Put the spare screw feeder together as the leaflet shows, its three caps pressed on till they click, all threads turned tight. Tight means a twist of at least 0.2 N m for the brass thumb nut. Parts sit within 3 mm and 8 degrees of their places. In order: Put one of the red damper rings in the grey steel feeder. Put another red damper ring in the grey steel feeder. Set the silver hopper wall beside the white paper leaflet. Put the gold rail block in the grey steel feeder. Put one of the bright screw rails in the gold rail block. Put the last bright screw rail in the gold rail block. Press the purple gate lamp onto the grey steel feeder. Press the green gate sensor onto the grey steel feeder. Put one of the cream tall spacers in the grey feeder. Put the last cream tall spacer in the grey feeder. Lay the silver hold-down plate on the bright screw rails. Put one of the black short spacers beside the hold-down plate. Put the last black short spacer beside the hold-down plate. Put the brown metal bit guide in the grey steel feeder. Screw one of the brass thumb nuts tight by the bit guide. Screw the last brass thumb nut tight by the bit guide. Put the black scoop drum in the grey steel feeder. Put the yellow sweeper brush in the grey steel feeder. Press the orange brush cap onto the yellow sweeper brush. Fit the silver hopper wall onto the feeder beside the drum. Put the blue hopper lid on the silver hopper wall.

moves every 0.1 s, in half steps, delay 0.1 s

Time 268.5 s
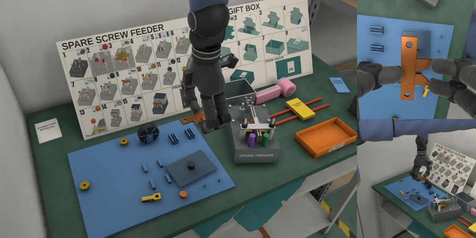C543 R519633394499600501537501407034t500470659i515527660m485527660e613508430

R596498521500540498500e602500494
R596500521500538498500e606504490
R596502523500534500500e611504483
R592508522500524500500
R583514517500512498500
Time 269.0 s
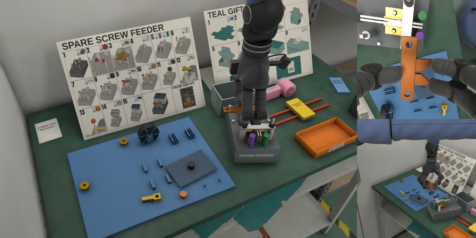C543 R546635402499600501505501400034t500470659i515527660m485527660e643509426

R560526512
R533534508
R514534502
R504526497
R499514496
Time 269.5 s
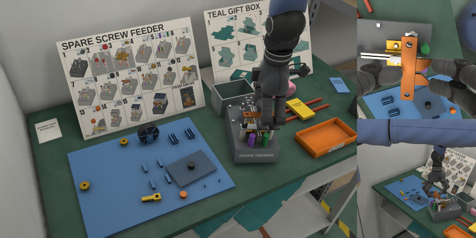C543 R555644404500600501503501400034t500470659i515527660m485527660e650513424

hold
hold
hold
hold
R500498498502502500500
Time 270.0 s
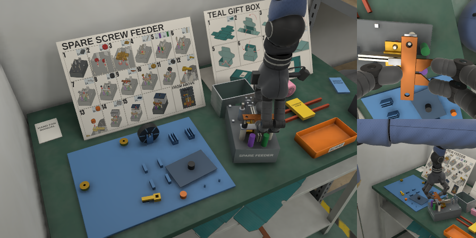C543 R555644404500600501503501400034t500470659i515527660m485527660e650513424

R500498498504502499500
R499498496
R499498496
R499500496
R500502498
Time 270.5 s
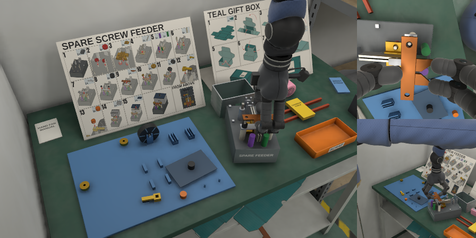C543 R555645404500600503502503400034t500470659i515527660m485527660e650514424

R500504498
R499504496
hold
hold
hold
R500502498t500504498i500497500m500497500
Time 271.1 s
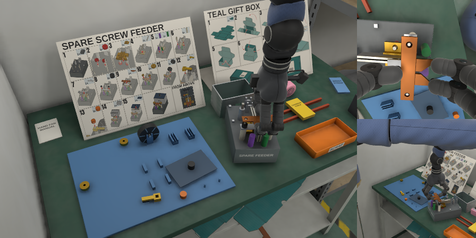C543 R555646404500600503502503400034t500470659i515527660m485527660e649514424

R500508498
R499510496e496502501
R499508496
R499504496
R499502496
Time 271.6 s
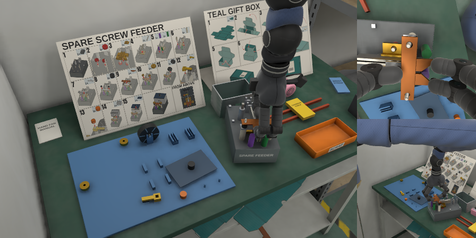C543 R555649404500600502502502400034t500471658i515527661m485527661e648515425

hold
R502500498
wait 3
Rt500502499i500498499m500498499
Rt500500499i500499500m500499500
Rt500498500i500502500m500502500
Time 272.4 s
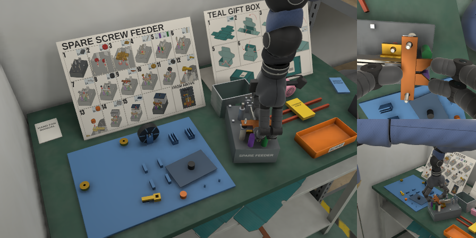C543 R555650404500600502502502400034t500471658i515527661m485527661e648515425

Rt500497500i500503500m500503500
Rt500496500i500505500m500505500
Rt500498500
hold
hold
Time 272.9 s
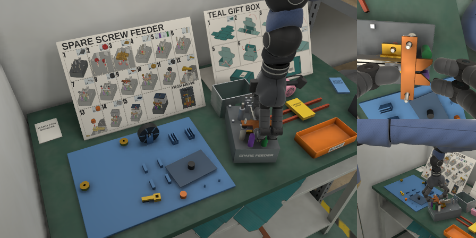C543 R555650404500600503502503400042t500467658i515532661m485532661e648515425

R499490496m500500499
R499478496
R500462498
R500446498
R483442492
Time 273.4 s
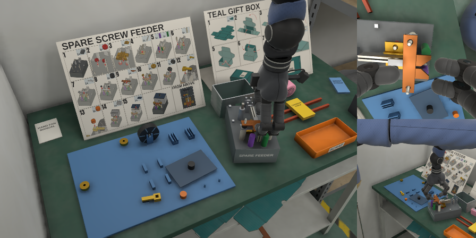C543 R555642404500600503502503400042t500467658i515532661m485532660e651512424

R456448486e463478511
R427462480500498498500e426478520
R406478476500494498500
R398488473500494498500
R399492471498494498500
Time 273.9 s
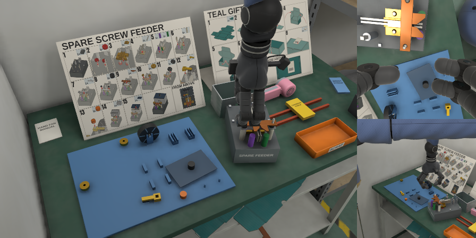C543 R535634399501600502506502400042t500467658i515532661m485532660e628509429

R399492471498492500500e398500508
R401496471498492500500e400498503
R399496471498492500500
R397496471498492500500
R397498471498494502500
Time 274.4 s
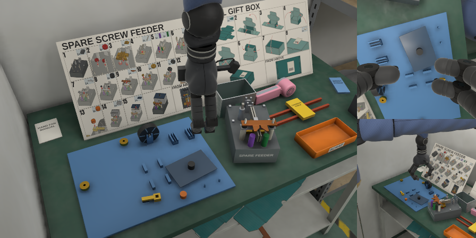C543 R506633392501600500513499401042t500467658i515532661m485532660e598509429

R398498473498494502500e405504487
R400498473498492500500
R399496471500492500500
R399498469500492502500
R397498471498492502500
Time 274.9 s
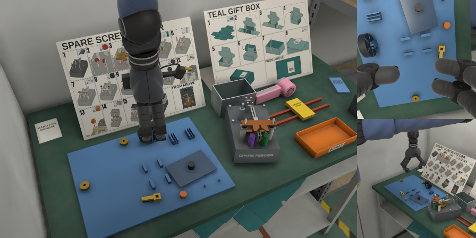C543 R478634384502600498520498402042t500467658i515532661m485532660e570510423

R400502473498494500500e409500466
R400506473498494500500
R402518473500492502500e401488455
R408538474500492502500e405500450
R418554479498492502500e425534456
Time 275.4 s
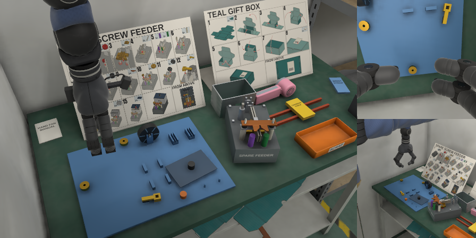C543 R450639377503600496527495404042t500467658i515532661m485532660e542509411

R437574482498494502500e438558460
R454584486500496502500e451558462
R468582490501496504500
R483576494
R493566495
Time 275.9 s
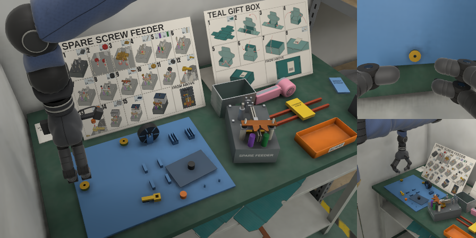C543 R437661374502600494531494405042t500467658i515532661m485532660e529524401

R497550496
R500536498
R502522498
R502508498
hold
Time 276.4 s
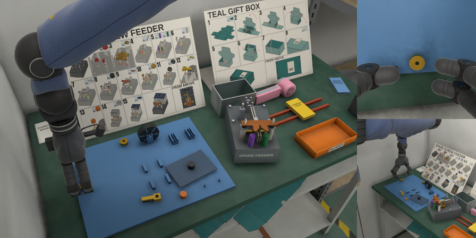C543 R437670374502600494531494405042t500467658i515532661m485532660e528531399

hold
hold
R502506498t500506500i500494499m500495500
R504514497
R504522497m500495500
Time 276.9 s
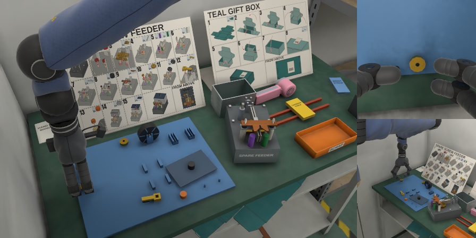C543 R437672374501600495531494405034t500471658i515528660m485528660e528532399

R502526498t500502500i500496500m500496500
R500526498t500502500
R500520498t500499500i500499500m500499500
R500514498t500501500i500499500m500499500
R502510498t500500499i500499500m500499500
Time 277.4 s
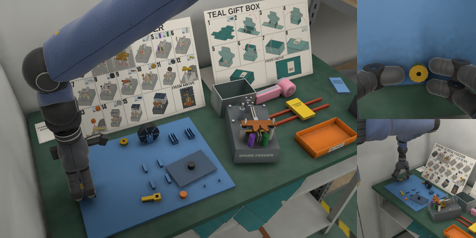C543 R437679375502600495531494405029t500473658i515525660m485525660e528536397

Rt500501500
hold
Rt500501501
hold
Rt500504500i500496500m500496500
Rt500505500i500495500
Ri500495500m500495500
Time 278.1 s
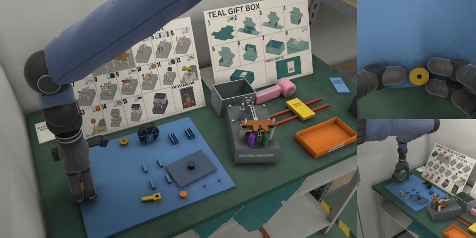C543 R438679375501600495531495405022t500477658i515521660m485521660e528537397

Rt500503500i500495500m500495500
Rt500503500i500495500m500499500
Rt500498500i500495500m500501500
Rt500499500i500500499m500499500
Rt500501499i500500499m500497499
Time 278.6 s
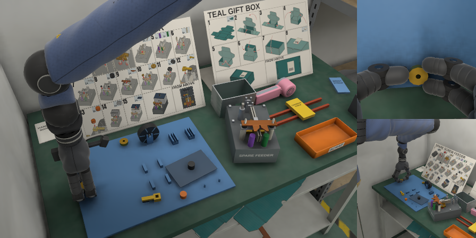C543 R438679374501600495531494405017t500478658i515516660m485519660e528537397

hold
Rt500502499
Rt500502499i500499499
Rt500503499i500498499m500497499
hold
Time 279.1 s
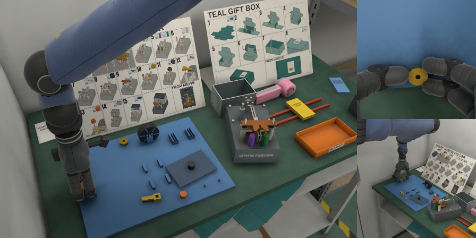C543 R438679375501600495531494405016t500479658i515516659m485518660e528537397

R500496498i500498500
R500484498
R500468498
R500452498e497470506
R501440496500496498500
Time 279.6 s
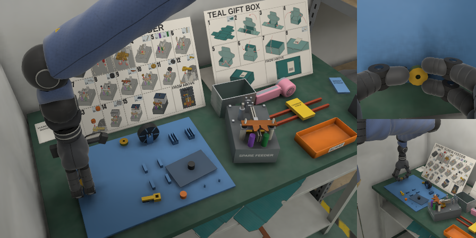C543 R438674375501600495531495405015t500479658i515515660m485518660e528533399

R504424497500484500500
R510414499500472500500t500503499m500497499
R519410504502458500500i500498499
R525412505502448502500m500496499e517420518
R535416507500444502500t500503499e523422523
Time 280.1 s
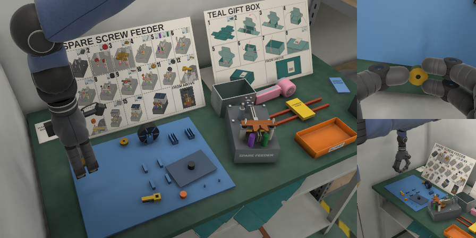C543 R441651376501600497559497419015t500480658i515515660m485518660e533513405

R546424510500444500500t500504499i500497499e531426522
R559436516500444500500m500496498e539432523
R569446517500444500500
R579460520500444498500
R582474521502444498500
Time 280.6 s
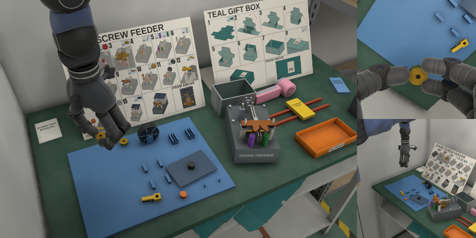C543 R458635380501600499592498462014t500480658i515515660m485518660e546494412

R584486523502444500500
R586492523500444500500
R586496523500444498500e557472521
R586496523502444498500e568490525
R586498521502444498500e581516531
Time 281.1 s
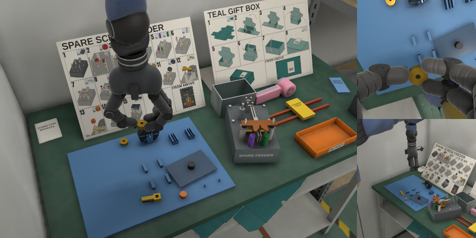C543 R482633388501600502599499516014t500480658i515515660m485517660e565486420

R586498523500444498500e593534534
R586498523502444498500e591524528
R586498523502444498500e596530525
R584496521502444498500e593520520
R586498521502444498500e584508513
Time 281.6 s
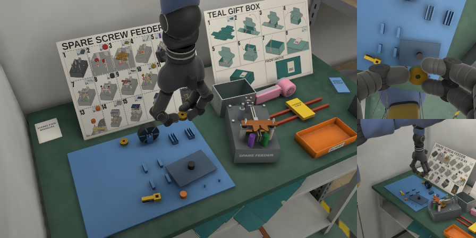C543 R507633395501600504576497565014t500480658i515515660m485517660e591492427

R584498521501444496500e597522513
R586498523501446496500e598524509
R592502524501448496500e595510503
R592502524502454498500e599506499
R588508522502470498500e611530497
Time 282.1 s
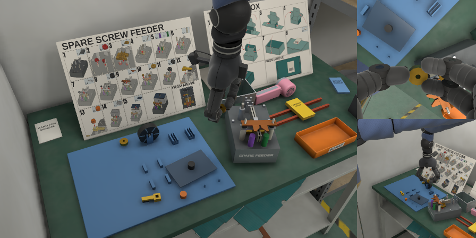C543 R531634402501600506535494594014t500480658i515515660m485517660e618495429

R578512522502486498500e602540494
R558526514e566530495
R533534508500498500500e534522495
R514534500
R504526497
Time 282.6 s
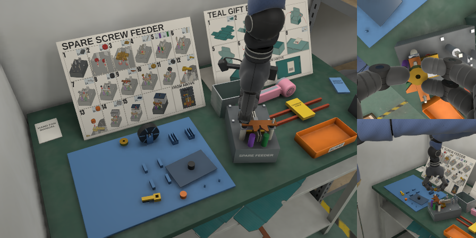C543 R545642406501600506528494596014t500480658i515515660m485517660e633503428

R498510498
hold
hold
hold
R499498496
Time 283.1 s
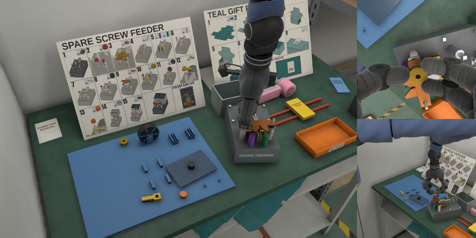C543 R545644407501600506528494596014t500480658i515515660m485517660e633504428

R499500494498502502500
R499500494
R501500496
R499500496
R499502496
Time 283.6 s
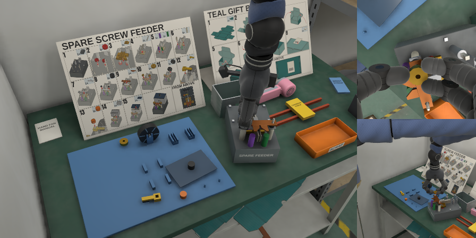C543 R545645406500600505529495596014t500480658i515515660m485517660e634505428

R500504498
R500504498
hold
hold
hold
R499500496t500506497m500494497
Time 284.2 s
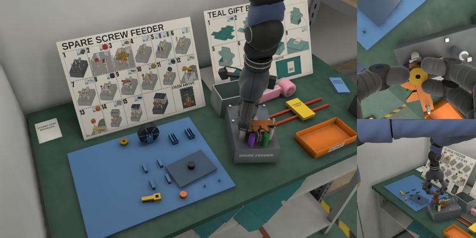C543 R545646406500600505529495596014t500480658i515515660m485517660e634505428

R500504498i500497499
R500506498
R500504498i500496499
R499502496
R500500498500506500500
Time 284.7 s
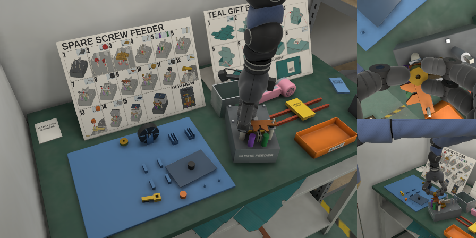C543 R545648406500600505529495596013t500480658i515514660m485517660e633506428

R500498500500538500500
R500496500500574500500e498506502
R498496500500590500500
R498498500500594500500
R500496502500594500500
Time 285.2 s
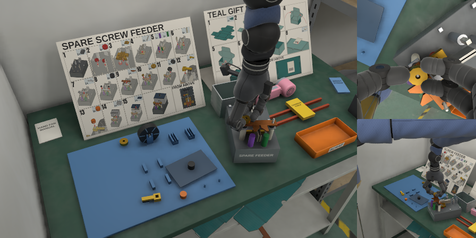C543 R545648407503600504575495566013t500480658i515514660m485517660e632509428

R500496502500594500500e506510499
R502498500500594500500
R502496500500596498500
R502496502500596498500e512510498
R502498500500596500500
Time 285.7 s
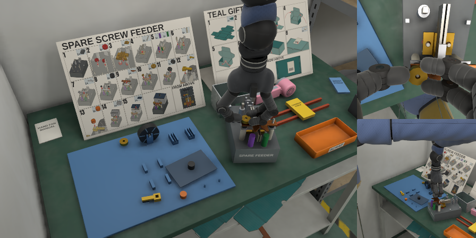C543 R545648407505600500598495480013t500480658i515514660m485517660e634512428

R502498500500596500500
R504496499500596500500e522514495
R504496499500596500500
R504498497500596500500e526512495
R504496497500594500500
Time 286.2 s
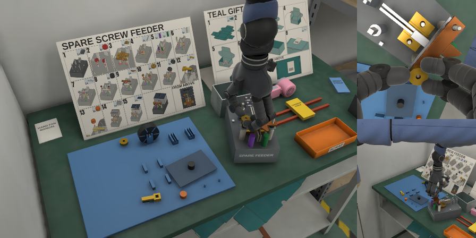C543 R546648407502600496543496410013t500480658i515514660m485518660e639515427

R504496497500594500500
R503498496500596500500e526508495
R503496496500596500500
R501496496500594500500
R501498496500594500500
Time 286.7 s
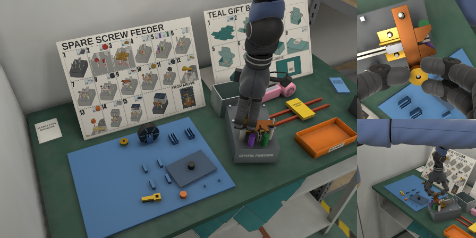C543 R546648407498600496454496411013t500481658i515514660m485518660e645518425

R501496494500592500500e515510494
R501496494500592500500
R499498494500592500500e512506496
R499496494500590500500
R499496494502588500500
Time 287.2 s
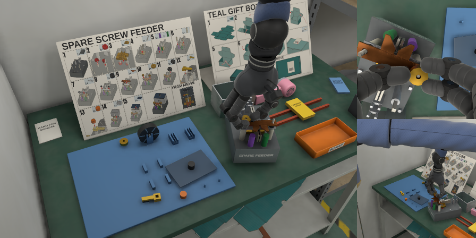C543 R546648406496600499402495480013t500481658i515514660m485517660e648521424

R499498494502588500500
R497498496500588500500e504506499
R497496496500588500500
R497496496500588500500
R497498496500588500500e494506501
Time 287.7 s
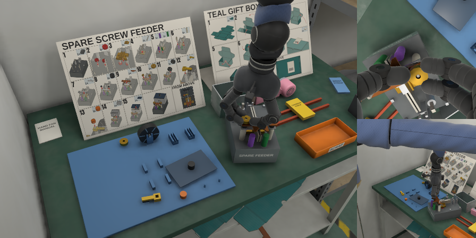C543 R546648406496600503421495561013t500481658i515514660m485517660e647523424

R497496496502580500500
R497496496502546500500
hold
hold
R500496498500500500500
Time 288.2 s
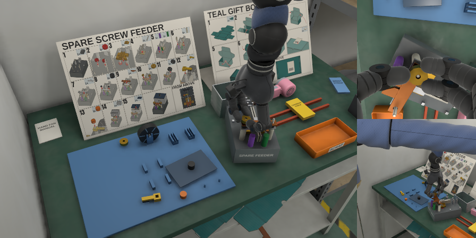C543 R545648406497600505456494590013t500480658i515514660m485517660e645524425

hold
Rt500504498i500498498m500495498
Rt500501500i500499500m500499500
Rt500499500i500501500m500501500
Rt500498500i500502500m500502500
R499498496t500497500i500504500m500503500
hold
Rm500502500
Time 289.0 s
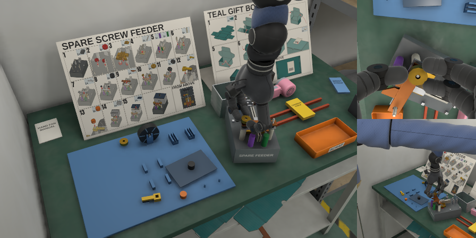C543 R545648406497600505456495590020t500477659i515518660m485520660e645524425

Rt500500499i500502500
R500496498t500501500i500503500
R500492500496500497500
R502490502491492495500
R500492502494458497500
R502496500498424498500e498494500
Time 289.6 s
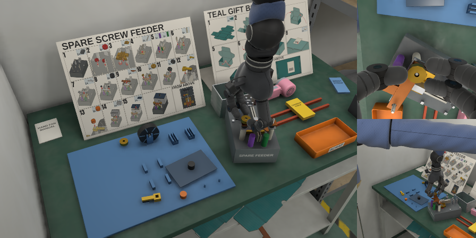C543 R546647407499600500444499583022t500477659i515521660m485521660e645523425

R502498498500408500500
R499498496502406500500e496490503
R500498498502408500500
R498496498500408500500
R501496496500408500500e500492500
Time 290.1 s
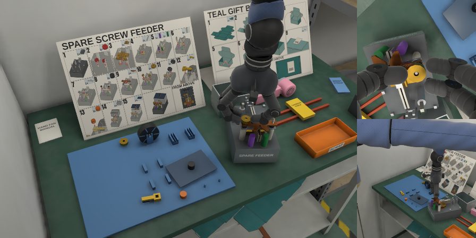C543 R546647407500600500400500508022t500477659i515521660m485521660e643521425

R501496496500408500500
R498496498500408500500
R500498498500408500500e500488502
R500498498500408500500
R499496496500408500500
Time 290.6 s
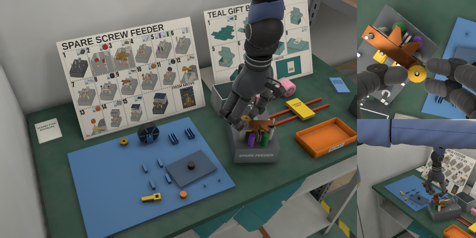C543 R546647407500600500431500427022t500477659i515521660m485521660e642518426

R499496496500406500500
R500496498500406502500e500490500
R500498498500408502500
R499498496500408500500
R499496496502408500500e498490502
